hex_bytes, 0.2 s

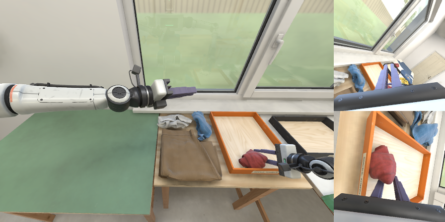R 484 596 328, -13 78 61, 2 -61 79, 30. L 92 244 391, 88 17 44, 40 -77 -50, 10. Base. Head 0 41. Camera 630, 0 66 75, 100 0 0

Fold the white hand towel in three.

7F481C803800800800BAE800800800800800800EB9800800800800800
